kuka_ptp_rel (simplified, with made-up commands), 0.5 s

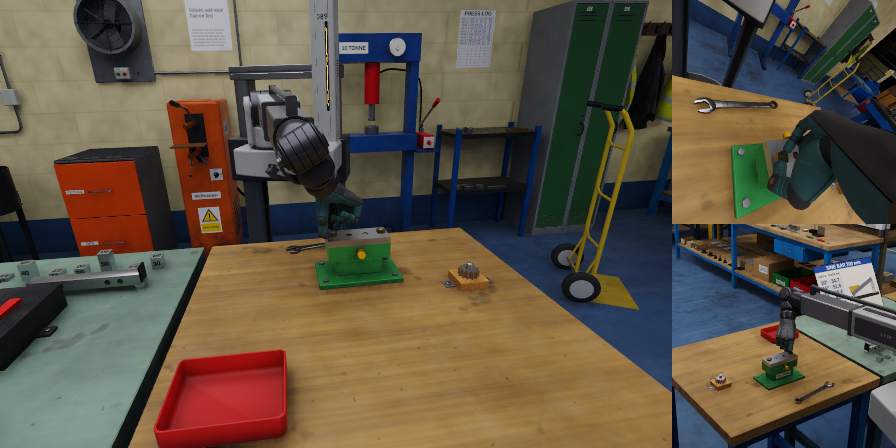R joints -22 88 225 28 -112 -128, 595 297 97, 0 -1 -100, -91 42 0, 0, tips 19 32 105, 19 59 102, 7 33 70, -8 29 65, -17 31 57. Torso joints 709. Base. Camera 1295 414 394, -92 -15 -36, -15 99 -2

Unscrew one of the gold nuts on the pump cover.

PTP_REL {A1 3.86, A2 -0.31, A3 -76.6, A4 8.72, A5 24.11, A6 35.69}
GRIP(6.0)
SET_thumb({thumb_x 0.7, thumb_y -5.6, thumb_z 0.2})
SET_index({index_x -1.1, index_y 4.1, index_z 1.0})
SET_ring({ring_x 1.1, ring_y -0.1, ring_z -0.7})
SET_little({little_x -0.4, little_y 0.0, little_z -0.5})
